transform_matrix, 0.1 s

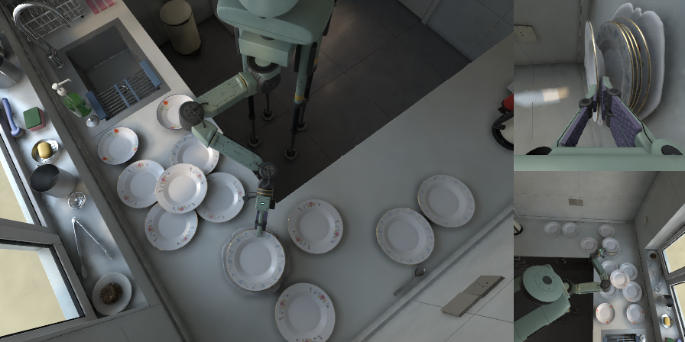R 831 215 904, 92 20 -35, -34 -7 -94, 4. Base. Camera 942 307 2053, -28 -16 -95, -37 93 -5
matrix: 0.217 -0.337 0.916 0.831 -0.976 -0.074 0.204 0.215 -0.001 -0.939 -0.345 0.904; gripper: 0.004
base: 0.000 0.000 0.000

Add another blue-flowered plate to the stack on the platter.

matrix: 0.217 -0.325 0.921 0.828 -0.976 -0.072 0.205 0.214 0.000 -0.943 -0.333 0.896; gripper: 0.000
